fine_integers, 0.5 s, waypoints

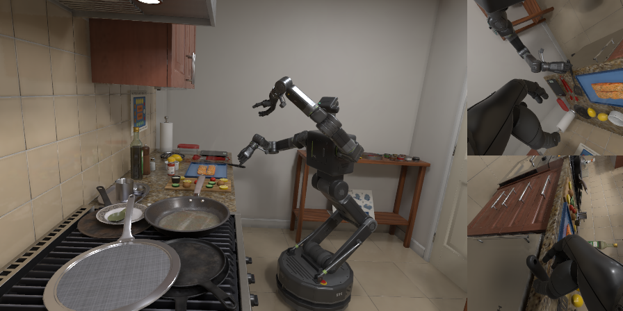R 501 -304 927, 48 -32 -82, 56 83 0, 22, tips 15 21 125, 15 72 126, 6 44 75, -10 40 67, -22 39 59. L 548 1 1325, 66 -63 -40, 74 46 49, 66, tips 15 -6 124, 24 -88 125, 6 -87 126, -10 -40 66, -22 -39 60. Base. Camera 1263 1450 1417, -36 -90 -22, -93 36 6
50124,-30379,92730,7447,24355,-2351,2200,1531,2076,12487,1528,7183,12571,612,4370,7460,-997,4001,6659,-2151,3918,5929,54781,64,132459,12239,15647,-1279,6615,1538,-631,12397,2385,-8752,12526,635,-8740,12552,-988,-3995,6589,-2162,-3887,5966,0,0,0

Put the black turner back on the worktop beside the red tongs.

50192,-30190,91821,7549,24354,-2366,0,1561,3291,12282,1661,5603,12320,615,4370,7261,-997,4001,6459,-2127,3918,5924,54760,44,132466,12244,15643,-1273,6667,1542,-628,12394,2389,-8755,12524,631,-8756,12555,-992,-3988,6588,-2140,-3887,5969,1,22,0
